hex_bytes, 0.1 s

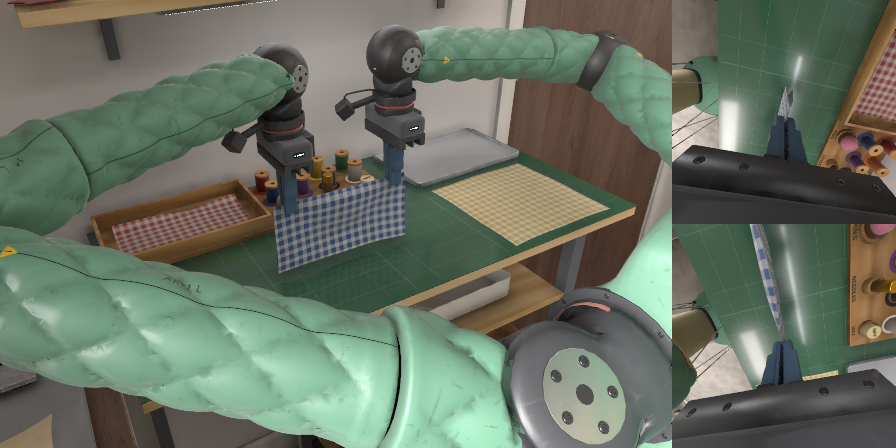R 83 438 875, 1 100 1, -48 0 88, 2. L -92 437 784, 0 100 0, -47 0 88, 2. Base. Camera 574, -2 52 85, 100 4 0

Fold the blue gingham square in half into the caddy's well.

8FB812805800800800F43901809806800800800F40800800800
